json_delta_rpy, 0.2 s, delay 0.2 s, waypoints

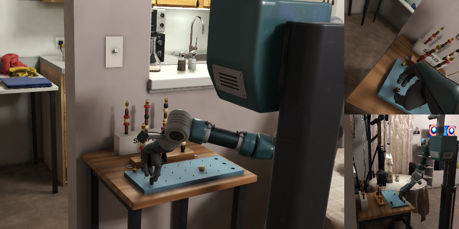R 415 74 50, 5 0 -100, 100 1 5, 23, tips 15 29 124, 24 67 125, 7 66 125, -10 40 65, -21 39 59. Base. Camera -636 640 574, 83 -49 -26, -50 -86 5

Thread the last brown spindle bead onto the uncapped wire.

{"arm": {"position": {"x": 1.7, "y": -1.0, "z": -16.0}, "rotation": {"roll": 0.0, "pitch": -0.4, "yaw": 0.6}, "grip": 0.20, "thumb": {"thumb_x": -0.1, "thumb_y": 2.3, "thumb_z": 0.0}, "index": {"index_x": -0.7, "index_y": -1.0, "index_z": 0.0}, "middle": {"middle_x": 0.0, "middle_y": -2.0, "middle_z": 0.0}, "ring": {"ring_x": 0.0, "ring_y": 0.1, "ring_z": 0.8}, "little": {"little_x": -0.1, "little_y": 0.0, "little_z": 0.8}}, "base": {"forward": 0.0, "left": 0.1, "turn_left": 0.0}}
